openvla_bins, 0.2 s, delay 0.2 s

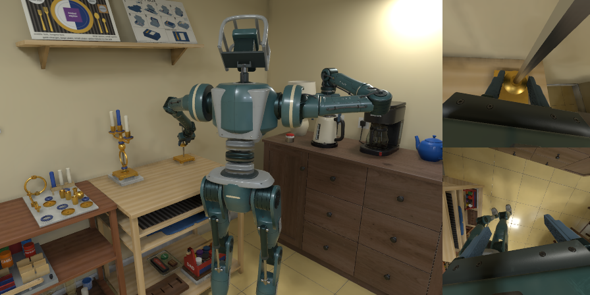R 514 -144 1465, 1 96 29, 93 9 -36, 110. L -271 -28 2114, -34 51 79, 87 -16 47, 47. Base. Camera 696, -2 -96 -28

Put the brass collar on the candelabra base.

128 128 128 128 128 128 255 128 148 134 128 128 128 81 128 128 128
